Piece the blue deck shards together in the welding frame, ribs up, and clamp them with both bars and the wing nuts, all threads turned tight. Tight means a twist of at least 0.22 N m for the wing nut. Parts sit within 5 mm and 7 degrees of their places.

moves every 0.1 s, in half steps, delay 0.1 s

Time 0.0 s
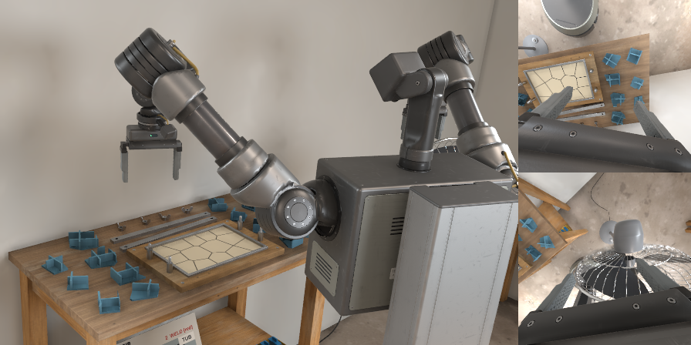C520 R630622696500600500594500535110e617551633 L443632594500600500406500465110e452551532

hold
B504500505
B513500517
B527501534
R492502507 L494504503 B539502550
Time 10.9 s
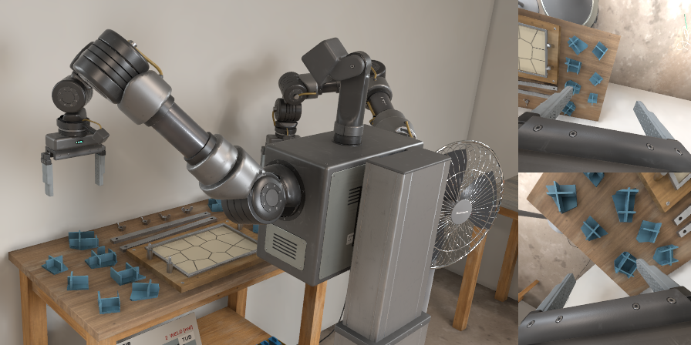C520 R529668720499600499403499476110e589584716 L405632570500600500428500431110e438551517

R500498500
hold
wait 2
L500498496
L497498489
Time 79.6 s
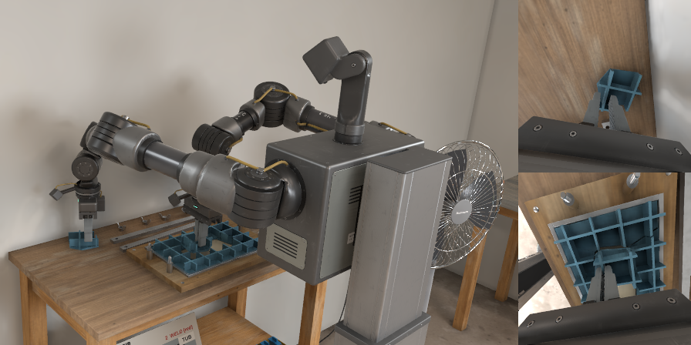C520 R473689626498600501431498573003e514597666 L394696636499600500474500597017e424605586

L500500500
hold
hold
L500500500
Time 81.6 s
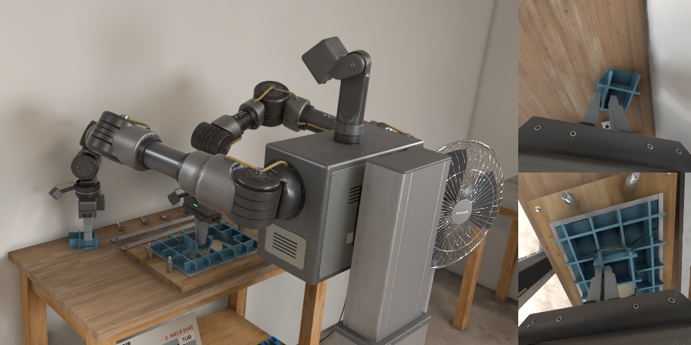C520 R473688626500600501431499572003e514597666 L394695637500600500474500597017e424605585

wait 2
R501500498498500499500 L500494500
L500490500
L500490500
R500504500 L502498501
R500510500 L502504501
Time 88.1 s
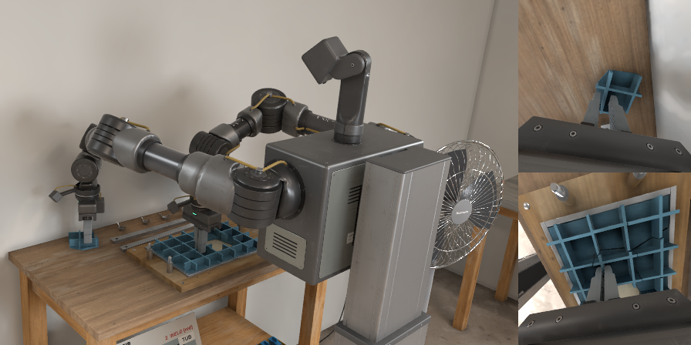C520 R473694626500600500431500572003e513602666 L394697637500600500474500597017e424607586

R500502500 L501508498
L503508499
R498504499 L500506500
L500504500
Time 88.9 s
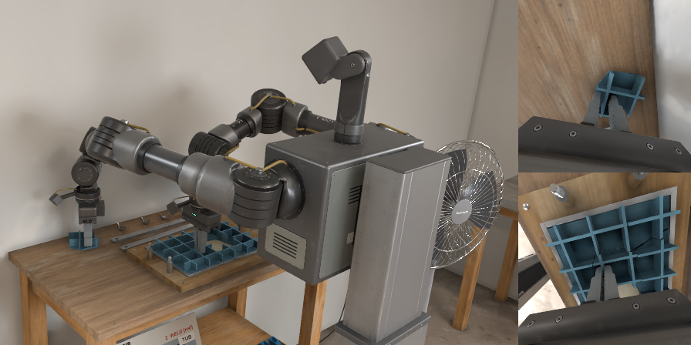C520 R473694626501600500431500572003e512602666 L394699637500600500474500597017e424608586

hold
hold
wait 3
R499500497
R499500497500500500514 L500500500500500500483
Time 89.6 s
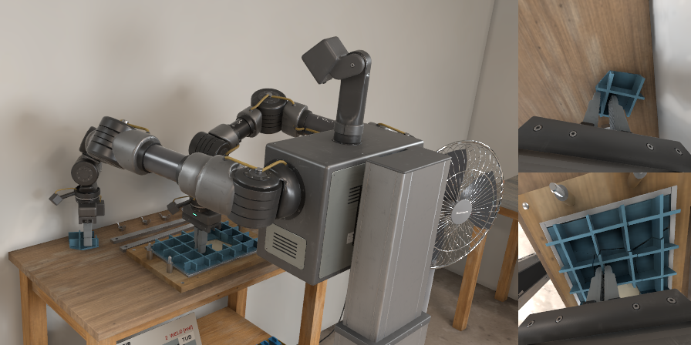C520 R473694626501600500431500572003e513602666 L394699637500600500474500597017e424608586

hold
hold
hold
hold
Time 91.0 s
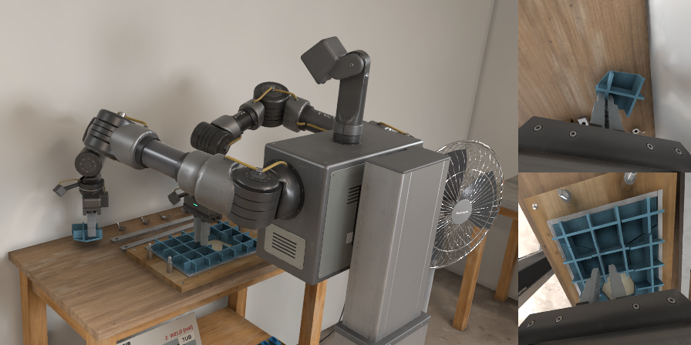C520 R474686629500600500431500572017e515595668 L398691637499600500471499596003e423602583

R565480626 L645466508498480499500e506454490
R567494634 L650486511499480497500
R568500637 L654500508499478497500e520476522
R567500634 L652502507499478497500e526482535
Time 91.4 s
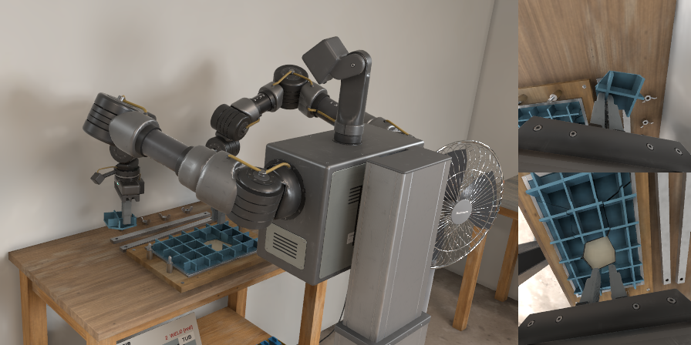C520 R484680647500600500431500572017e529587686 L420682638499600501461499592003e424593580

R569498635 L656502505498478499500e533488548
R570498633 L656500508498478499500e537500557
R569500635 L655500509498478499500e544502564
R566502631 L651502509499478497500e562482569
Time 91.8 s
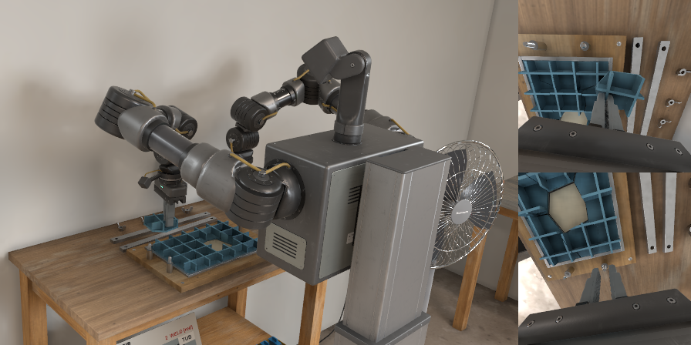C520 R498680676500600500431500572017e548587702 L453682640499600500446499584003e429590589

R556500612 L646508506501478498500e570482571
R543498586 L635512505500480500500
R527498550 L604522503500484500500
R512500523 L565530502499488497500
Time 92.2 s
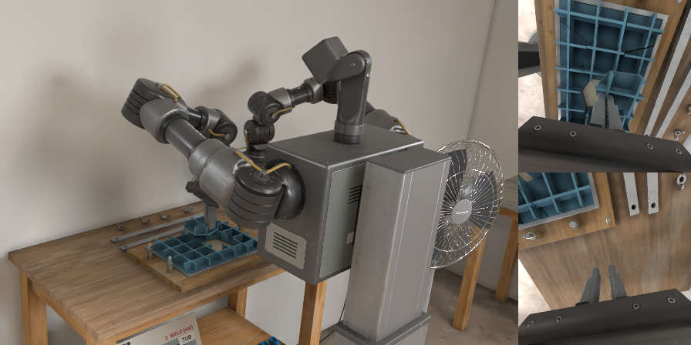C520 R509680698500600500431500572017e564587711 L481683642499600500435499576003e442588602

L527524501
R496500500500500500500
L500502500
hold
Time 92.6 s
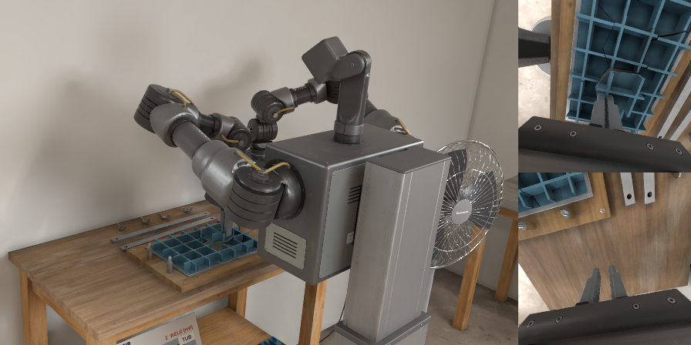C520 R511680701500600500431500572017e566587712 L489688642500600500431500572003e446592608

hold
hold
hold
hold
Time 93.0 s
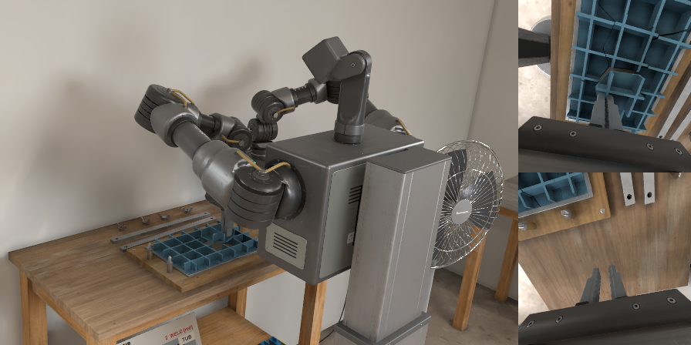C520 R511680701500600500431500572017e566587712 L490688642500600500431500572003e446592608

hold
L499498497
hold
R500498500
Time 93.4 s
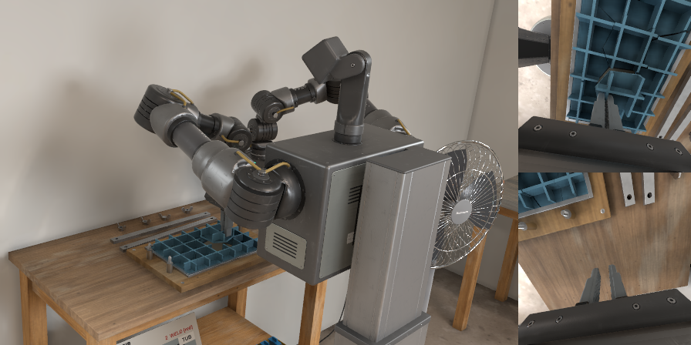C520 R511680701500600500431500572017e566587712 L489687642500600500431500572003e446592608

L498500499
L498504499
L500508500
L500512500
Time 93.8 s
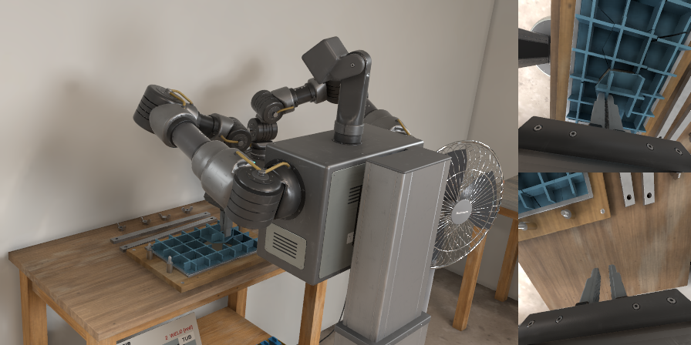C520 R511680701500600500431500572017e566587712 L489688642500600500431500572003e446593607

L500512500
L500512500
L500512500
L501512498
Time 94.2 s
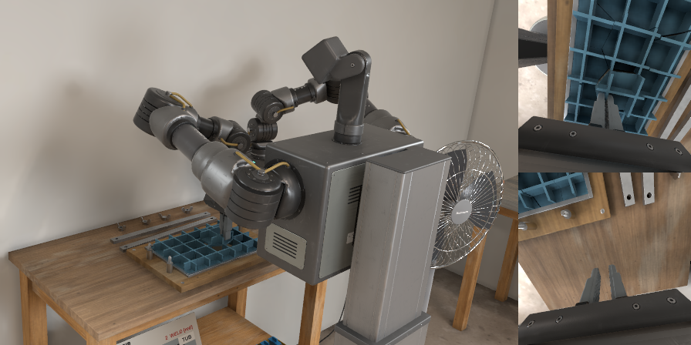C520 R511680701500600500431500572017e566587712 L489690642500600500431500572003e446594608

L501510498502500501500
L500510500
L500510500
L500512500
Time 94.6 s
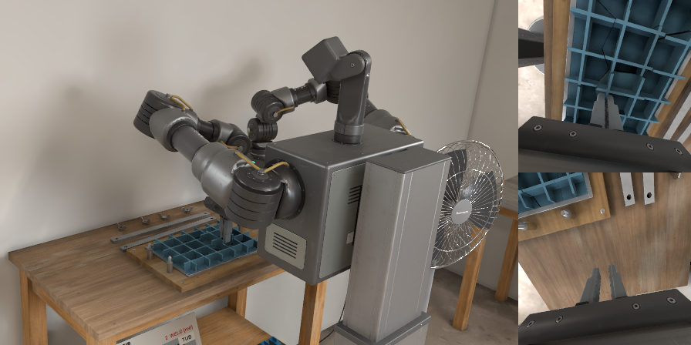C520 R511680701500600500431500572017e566587712 L489692642500600501431499572003e446596608

L500512500
L500510500
hold
hold
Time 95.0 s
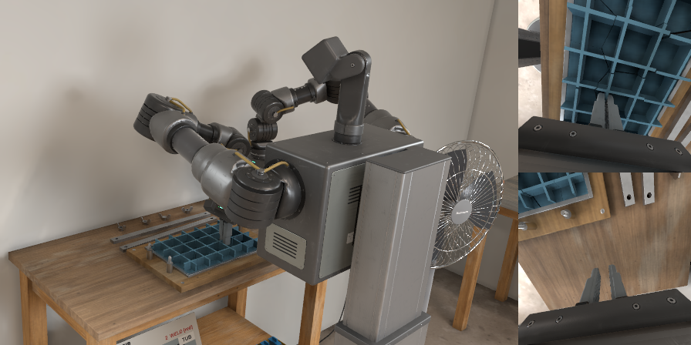C520 R511680701500600500431500572017e566587712 L489695642500600501431499572003e446598609

L500500500
hold
hold
L500500500500500500514
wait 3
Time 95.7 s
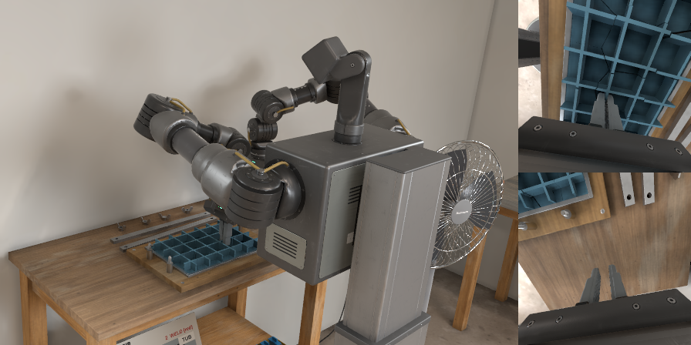C520 R511680701500600500431500572017e566587712 L489695642500600501431499572009e446598609

hold
hold
L500492500
L500480500
L495470502
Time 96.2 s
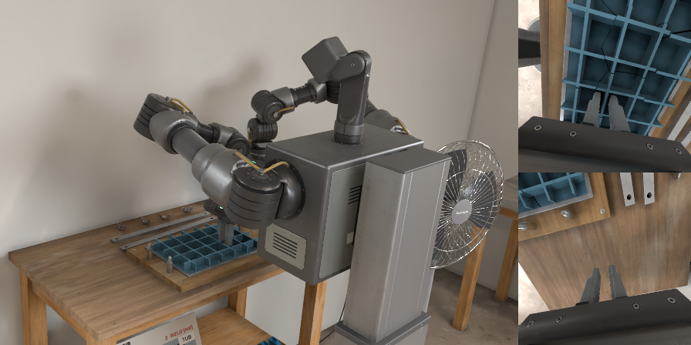C520 R511680701500600500431500572017e566587712 L489694642500600501431499572017e446598609

L487468507
L463474521
L431486541500498500500e486484483
L400496559498496499517
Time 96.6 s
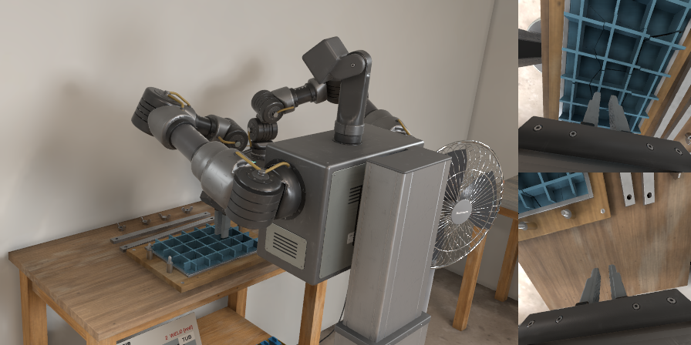C520 R511680701500600500431500572017e566587712 L485688645500600501431499572017e445594607

L379500572500494500500
L377502576500494500500
L378506574
L396518563500496500500
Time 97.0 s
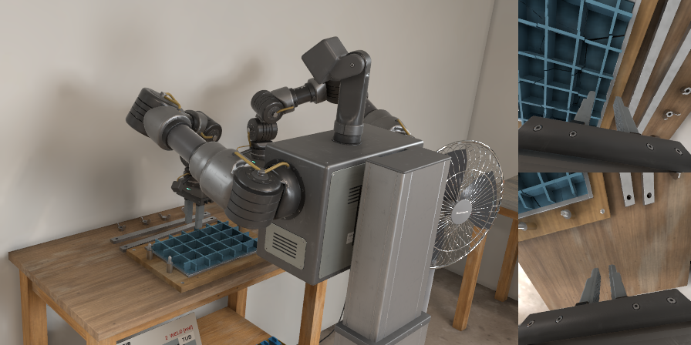C520 R511680701500600500431500572017e566587712 L462689658500600500428500569034e442594605

L423538546
L454544529
L479534513
L495516504
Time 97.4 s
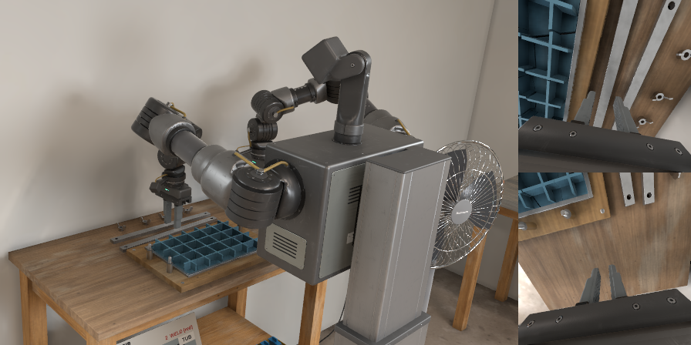C520 R511680701500600500431500572017e566587712 L449694666501600499427501568034e445601609

hold
hold
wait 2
L500502500
L501506498
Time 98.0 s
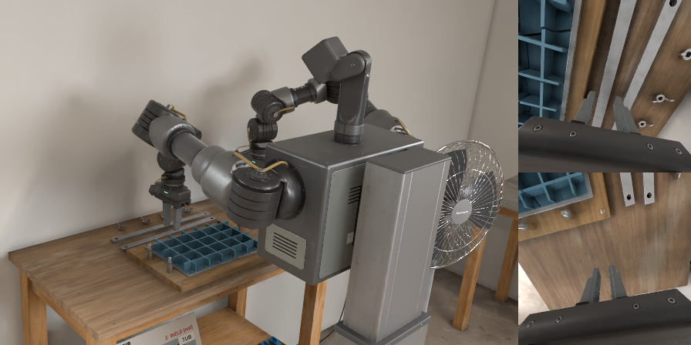C520 R511680701500600500431500572017e566587712 L448696666500600500427500569034e445602609

L501518498
L501528498e503510504
L500528500e503512504
L500518500500500500466
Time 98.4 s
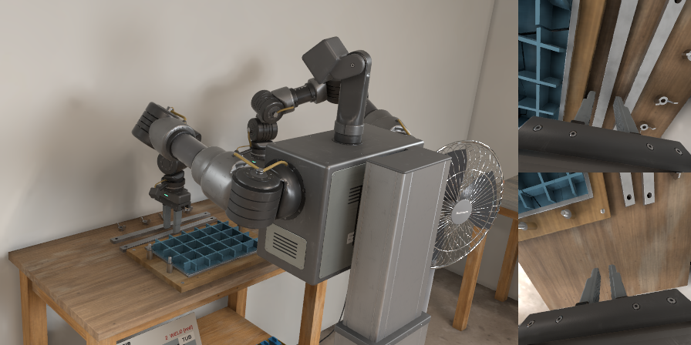C520 R511680701500600500431500572017e566587712 L448699666500600500427500568034e445604610

L500508500
hold
hold
hold
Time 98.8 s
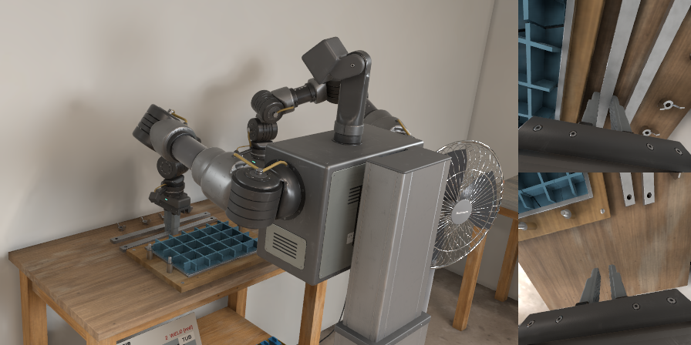C520 R511680701500600500431500572017e566587712 L448702666500600500427500568020e446605610

hold
L500498500
L500490500
L500474500
L500442500
L504418497
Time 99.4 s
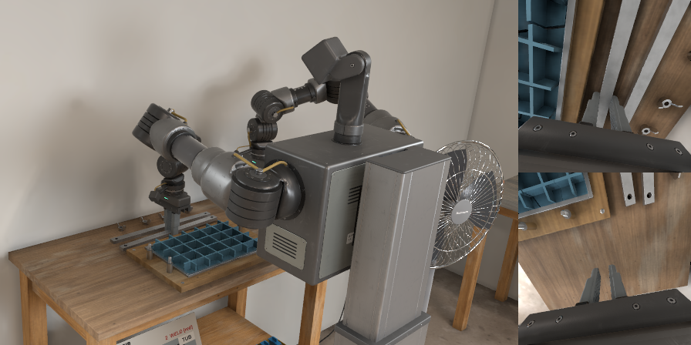C520 R511680701500600500431500572017e566587712 L448700666500600500427500568020e445604610

L511416488
L525436475
L547464453500502500500
L569486431500504500500e471472465
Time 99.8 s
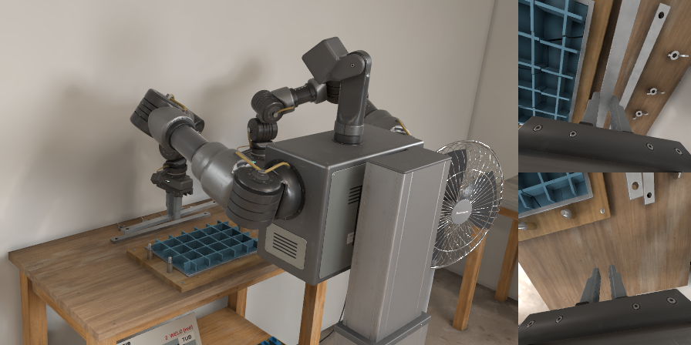C520 R511680701500600500431500572017e566587712 L450686664500600500427500568020e444594606

L585496415e471480465
L590498409498504499500e478488474
L593500408e485496482
L593500408498504499500e492490489
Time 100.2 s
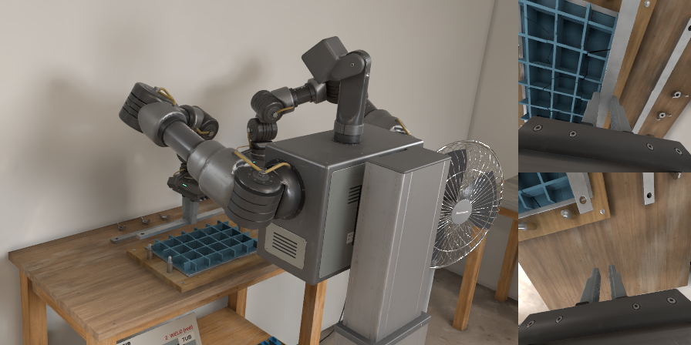C520 R511680701500600500431500572017e566587712 L465684650499600501429499570020e439590600

L585500415498504499500
L576500426
L552504449498502499500
L529508473
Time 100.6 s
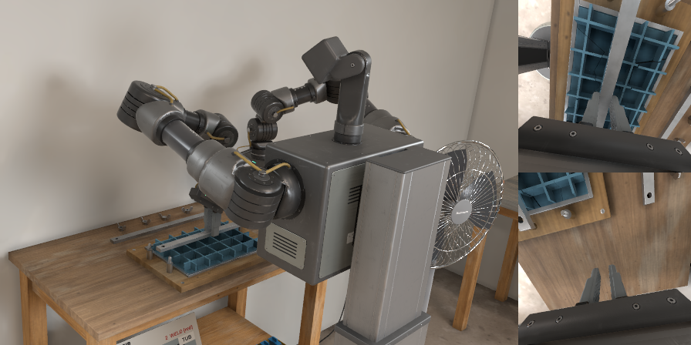C520 R511680701500600500431500572017e566587712 L481684634499600501430499572020e438589599

L510506490
L504502497
hold
hold
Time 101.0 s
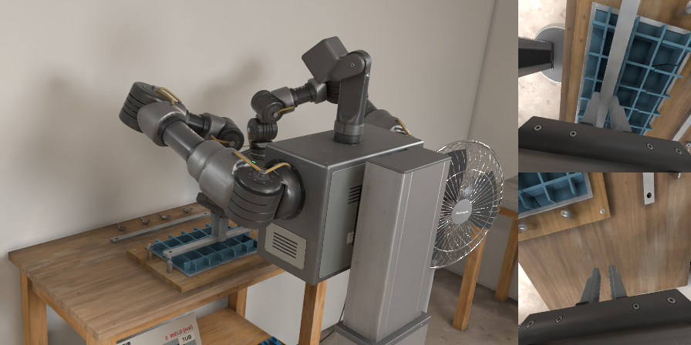C520 R511680701500600500431500572017e566587712 L485685630500600500430500572020e439590600

hold
L500500500
L502502501500502500500
L502506501
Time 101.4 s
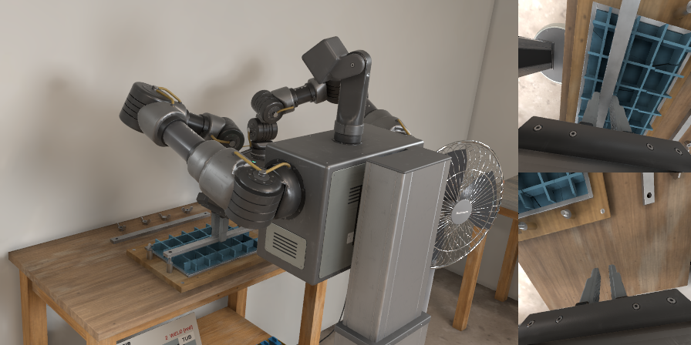C520 R511680701500600500431500572017e566587712 L485685630500600500431500572020e439590600

L500508500
L500508500
L501508498
L501508498
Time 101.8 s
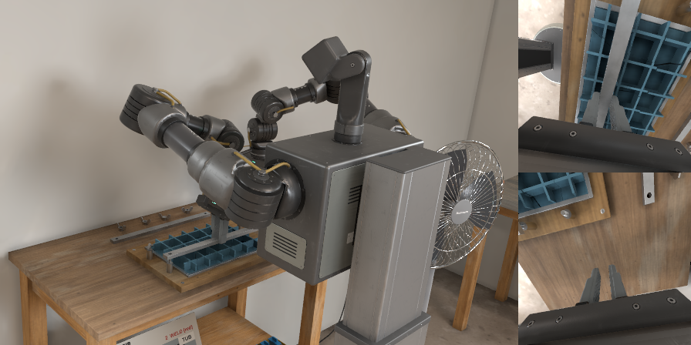C520 R511680701500600500431500572017e566587712 L485687630500600500431500572020e439591601

L501510498
L500510500
L500510500
L500508500
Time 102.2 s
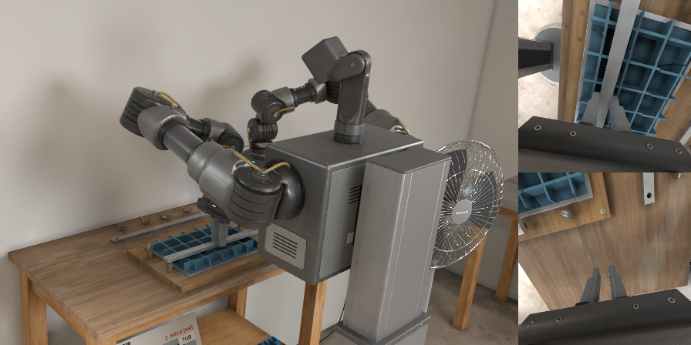C520 R511680701500600500431500572017e566587712 L485689630500600500431500572020e439593601

L500508500
hold
hold
hold
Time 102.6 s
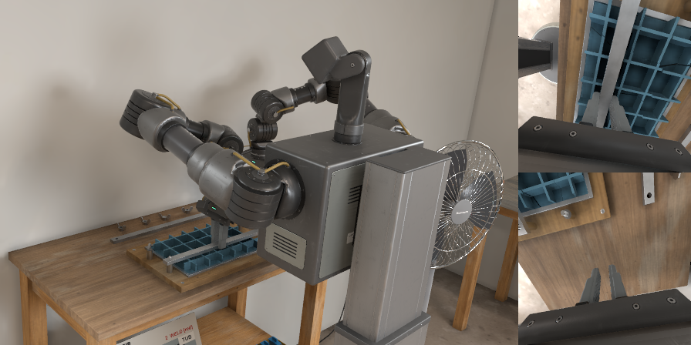C520 R511680701500600500431500572017e566587712 L485691630500600500431500572020e439595602

L501500498500500500515
hold
hold
hold
L500498500
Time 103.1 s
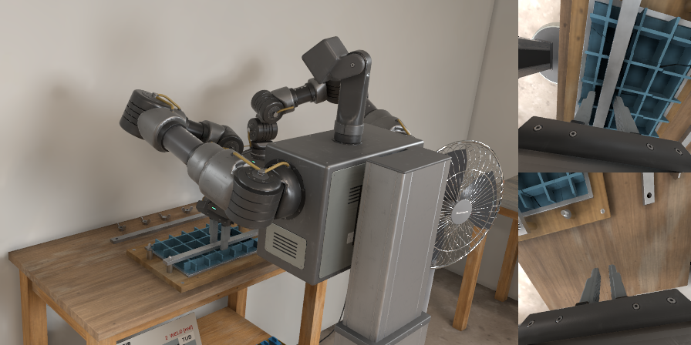C520 R511680701500600500431500572017e566587712 L485691630500600500431500572035e439595602

L499488502
L495476504
L483474518
L465480538
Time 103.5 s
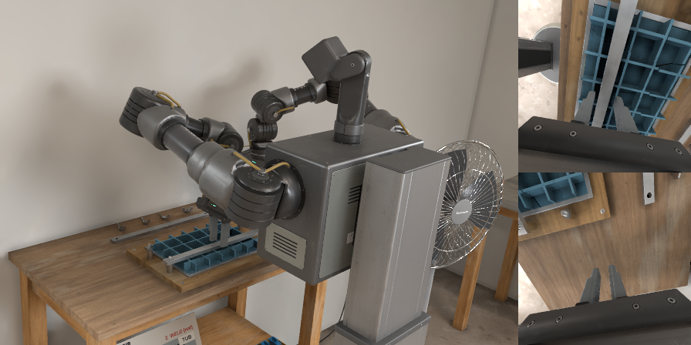C520 R511680701500600500431500572017e566587712 L485688631500600500431500573035e439593601

L438490566e497492494
L413496589e499494497
L400500604e509502509
L396502607e518510521
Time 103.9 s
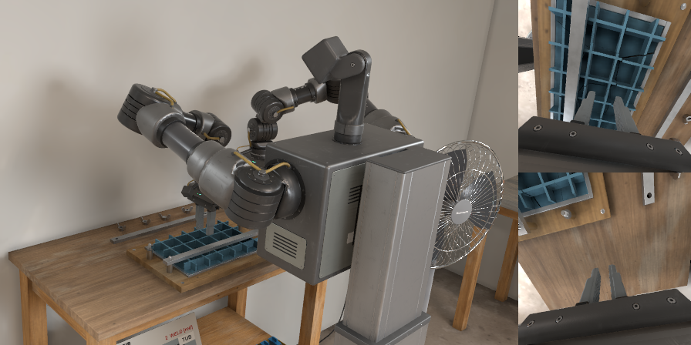C520 R511680701500600500431500572017e566587712 L472686644500600500431500572035e438591600

L395504609e531516535
L398510608e544524548
L405528600
L416548588
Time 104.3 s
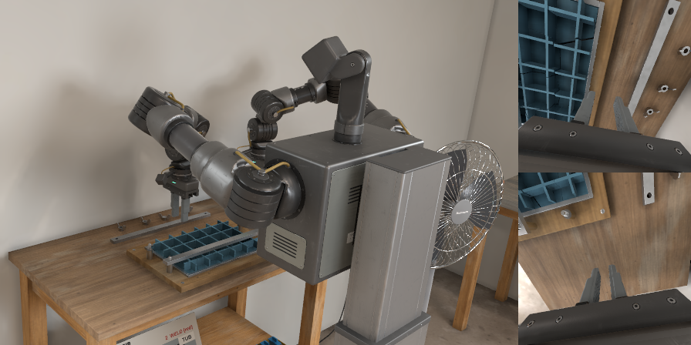C520 R511680701500600500431500572017e566587712 L454687662501600499431501572035e444594606

L438552566
L463540541
L485522519
L495510504
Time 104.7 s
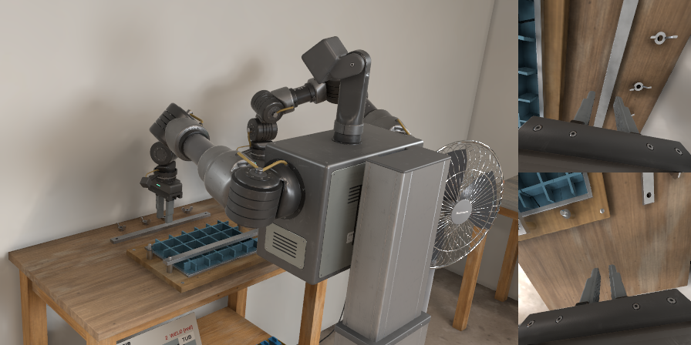C520 R511680701500600500431500572017e566587712 L441695676501600499431501572035e455606617

hold
hold
hold
L500502500
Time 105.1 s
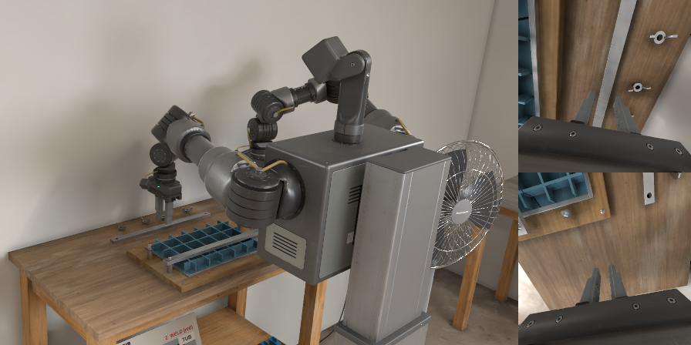C520 R511680701500600500431500572017e566587712 L441696676500600500431500572035e456607617

L500506500
L500518500
L502528501
L500528500
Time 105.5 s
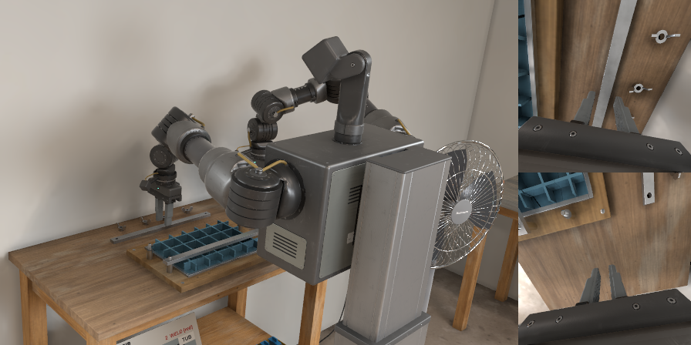C520 R511680701500600500431500572017e566587712 L441698676500600500431500572035e456608618

L500520500500500500466
hold
hold
hold
